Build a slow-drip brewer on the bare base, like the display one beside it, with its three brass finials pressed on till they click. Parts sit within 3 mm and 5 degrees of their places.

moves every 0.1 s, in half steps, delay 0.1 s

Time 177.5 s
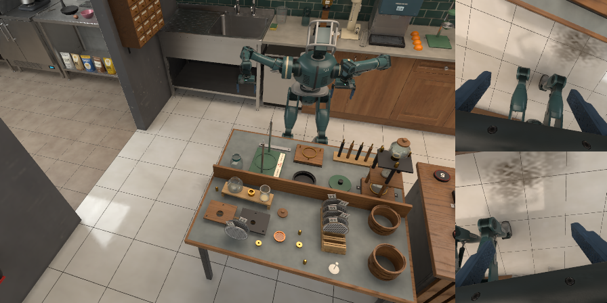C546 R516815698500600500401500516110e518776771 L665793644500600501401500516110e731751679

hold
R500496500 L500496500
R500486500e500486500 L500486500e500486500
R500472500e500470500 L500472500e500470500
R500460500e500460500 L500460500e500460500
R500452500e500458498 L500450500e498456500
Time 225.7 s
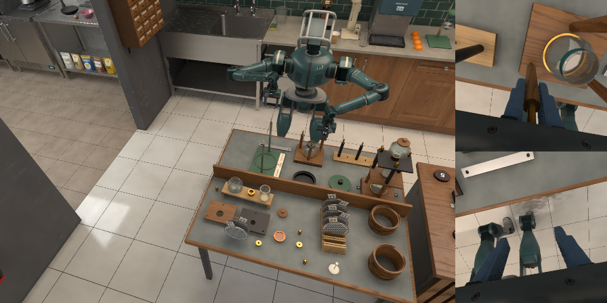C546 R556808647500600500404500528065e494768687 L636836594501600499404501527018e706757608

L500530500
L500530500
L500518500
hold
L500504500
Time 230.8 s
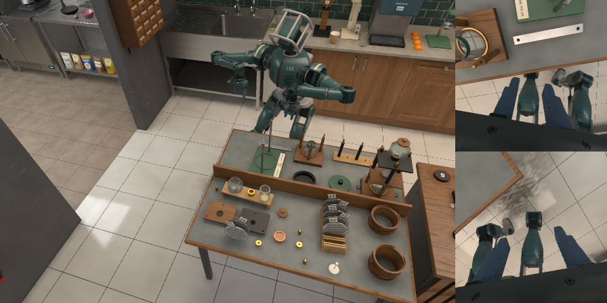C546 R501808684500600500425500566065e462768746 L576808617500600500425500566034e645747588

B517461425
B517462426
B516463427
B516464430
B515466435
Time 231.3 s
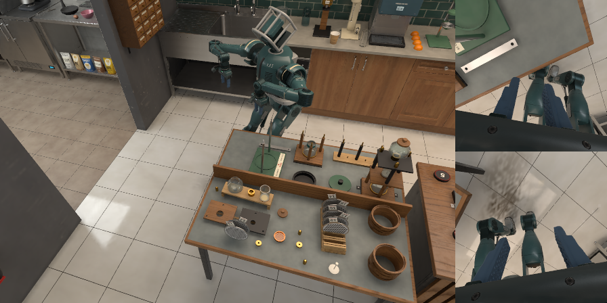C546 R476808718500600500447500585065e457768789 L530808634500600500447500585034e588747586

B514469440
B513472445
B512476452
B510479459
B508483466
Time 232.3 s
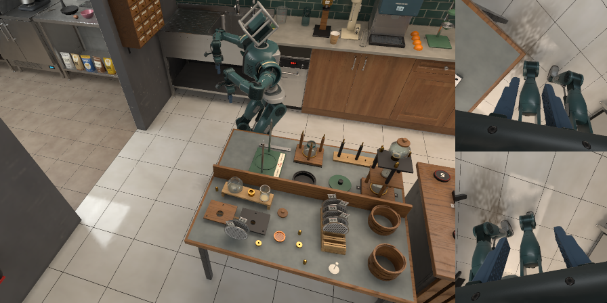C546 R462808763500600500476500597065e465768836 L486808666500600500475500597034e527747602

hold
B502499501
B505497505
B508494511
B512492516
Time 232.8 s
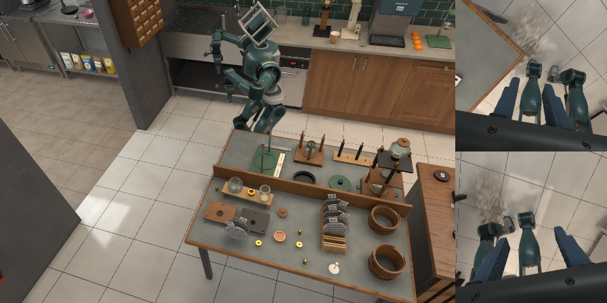C546 R460808762500600500475500597065e461768836 L486808665500600500474500597034e527747603

B516491520
B519489525
B522487530
B525485534
B529483538
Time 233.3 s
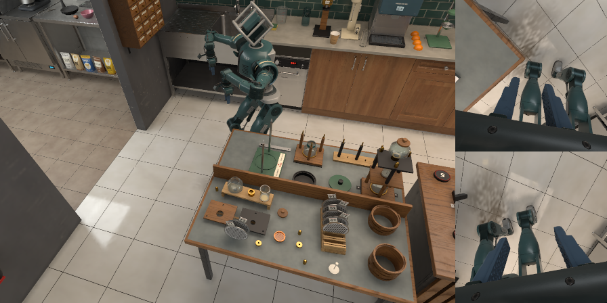C546 R449808758500600500467500594065e445768831 L482808663500600500467500594034e528747604

B532481542
B535480546
B539479550
B542477554
B544476558
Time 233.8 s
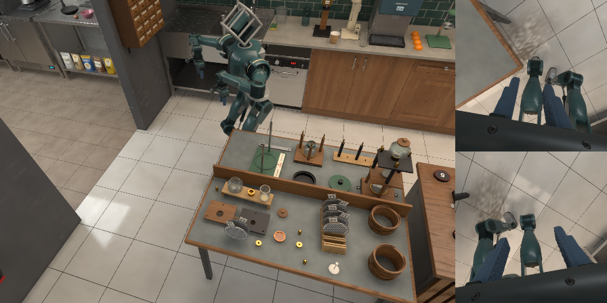C546 R426808746500600500452500588065e410768817 L474808658500600500452500588034e529747607

B547474561
B549473565
B552472568
B554471570
B556470573
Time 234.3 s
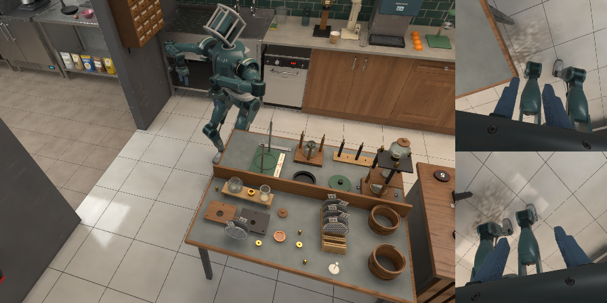C546 R397808722500600500433500574065e364768788 L464808648500600500432500574034e530747612

B558469576
B560468578
B562468579
B563467581
B564466583
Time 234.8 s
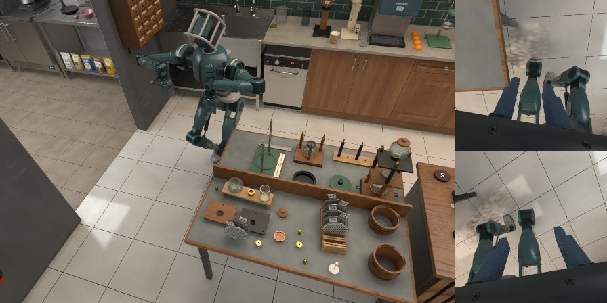C546 R368808680500600500413500549065e313768726 L456808631500600500413500549034e530747618

B565466584
B566466585
B567466586
B567465587
B567465587
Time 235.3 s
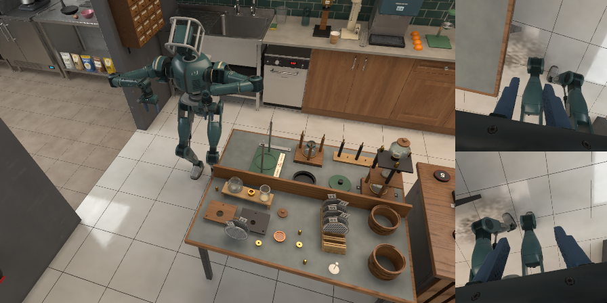C546 R355808636500600500402500522065e291768671 L453808615500600500402500521034e528747623

B567465586
B567465586
B567466586
B566466585
B565466583
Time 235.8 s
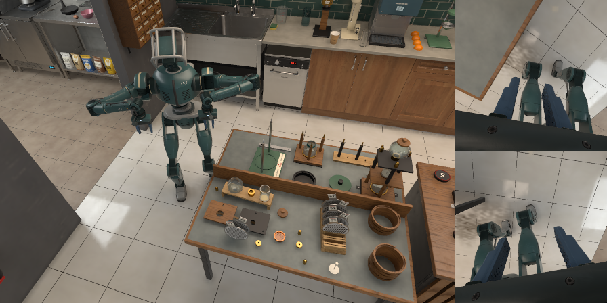C546 R356808584500600500401500489065e284768597 L455808596500600500401500488034e524747628

B563467582
B562468581
B561468579
B559468577
B557469574
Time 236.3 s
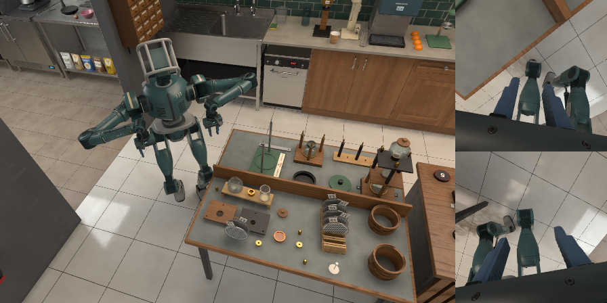C546 R373808538500600500409500459065e300768528 L464808579500600500409500458034e519747631

B555470572
B554472569
B551473566
B548474563
B546475560
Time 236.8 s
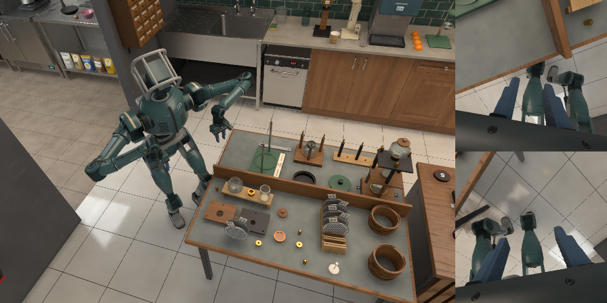C546 R398808503500600500423500436065e330768474 L475808568500600500423500436034e514747632

B543476557
B540477553
B537479548
B534481544
B531482541
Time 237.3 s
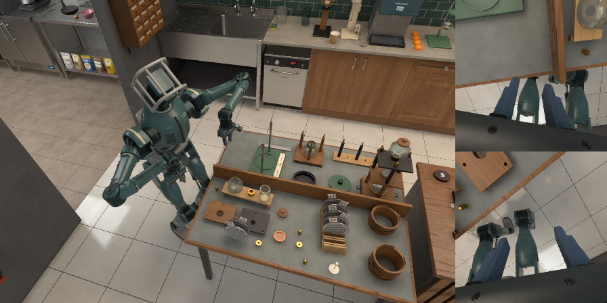C546 R423808482500600500438500421065e364768439 L485808561500600500439500421034e510747632

B527484537
B524486532
B521488527
B517490523
B513492518
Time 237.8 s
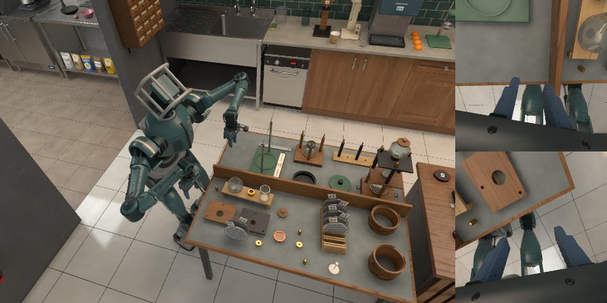C546 R442808472500600500449500414065e388768421 L492808558500600500450500414034e507747632

B510493514
B507495509
B503498504
hold
hold
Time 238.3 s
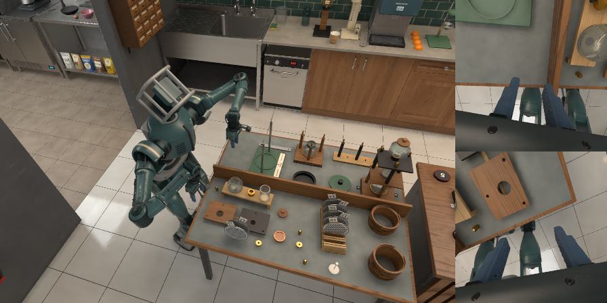C546 R448808468500600500454500411065e397768416 L495808557500600500454500411034e506747632

hold
hold
R507524505500474500503 L515508478500500500505
R513550511500446500504 L532518455500500500512
R517564511500432500500 L549526435
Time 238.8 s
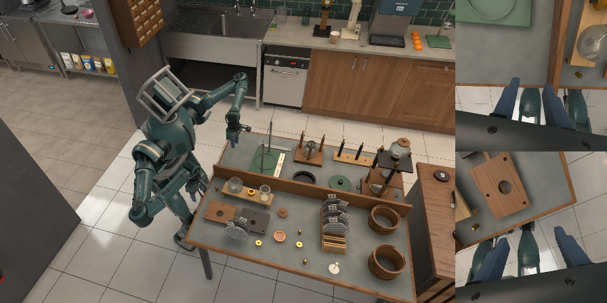C546 R448810469500600500460500408068e397769416 L495809556500600500454500411036e507747630

R517564511500430500503 L556530424500500500507
R518564513500428500500 L559532420e528504421
R518564513500428500500 L559532420500500500507e523506421
R518564513500428500500 L560532417e519512419
R517566514500428500505 L560532417499500498508e515518419
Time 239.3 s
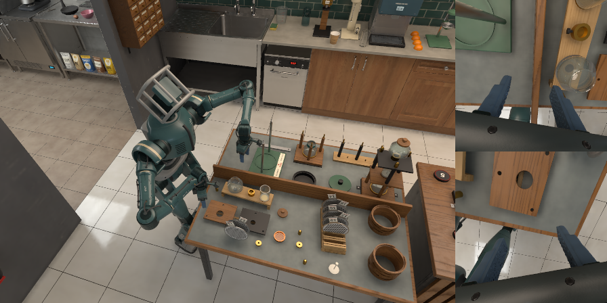C546 R453828473500600500525500403072e402778418 L510817536499600501454500411059e515748610

R517566514499428498500 L561532419e511522419
R517564514499428498500 L561532419499500498507e506528419
R517564511500428500500 L561532419e500528413
R517562511500430500503 L559532420500500500505e494530410
R515552510500442500500 L556530426
